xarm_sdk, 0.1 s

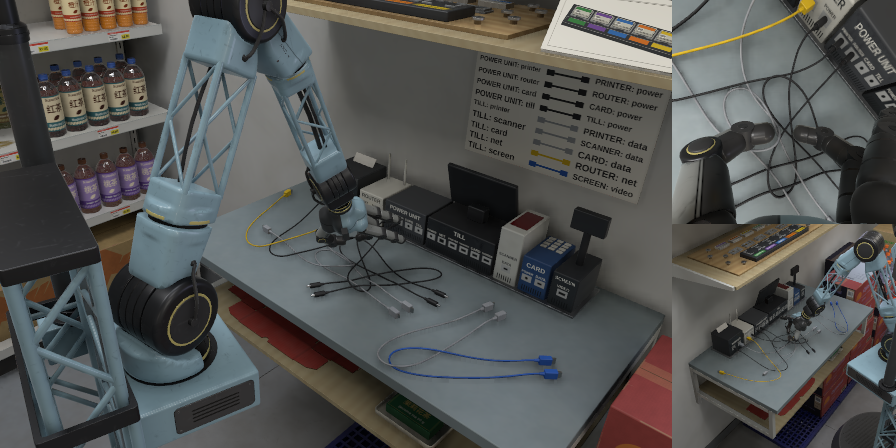R 606 254 76, 43 33 -84, 83 -51 23, 22, tips 0 -24 158, 30 122 159, 0 22 160, -30 124 157. Base. Camera -126 -818 851, 47 73 -49, 85 -53 2
arm.set_servo_cartesian([606.1, 253.8, 75.6, 165.0, -29.3, 66.2])
arm.set_gripper_position(123)
arm.move_thumb(0.0, -23.7, 158.0)
arm.move_index(30.3, 122.4, 159.1)
arm.move_middle(0.0, 21.5, 160.3)
arm.move_ring(-30.3, 124.4, 157.0)
base.move(0.0, 0.0, 0.0)

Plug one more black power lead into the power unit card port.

arm.set_servo_cartesian([585.8, 251.9, 77.8, 172.8, -30.6, 54.9])
arm.set_gripper_position(122)
arm.move_thumb(0.0, -23.9, 158.0)
arm.move_index(30.3, 125.2, 156.3)
arm.move_middle(0.0, 21.5, 160.4)
arm.move_ring(-30.3, 124.4, 157.3)
base.move(-0.1, 0.0, 0.0)
